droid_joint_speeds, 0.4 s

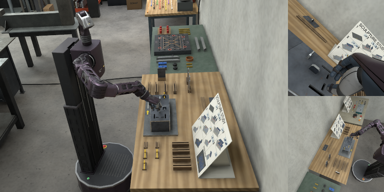R joints 94 54 -115 113 41 -50 73, 522 -179 163, 6 -1 -100, 99 15 6, 13, tips 13 26 105, 20 52 105, 5 52 105, -8 33 55, -18 33 50. Torso joints 772. Base. Camera 882 -1595 1246, -24 80 -56, 97 24 -7

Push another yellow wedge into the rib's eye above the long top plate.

[0.18, 0.29, -0.26, -0.67, 0.91, 0.69, -1.23, 0.83, 0.000, 0.000, 0.000, 0.000, 0.000, 0.000, 0.000, 0.000, 0.000, 0.000, 0.000, 0.000, 0.000, 0.000, 0.000, 0.005, 0.000, 0.000, 0.000]
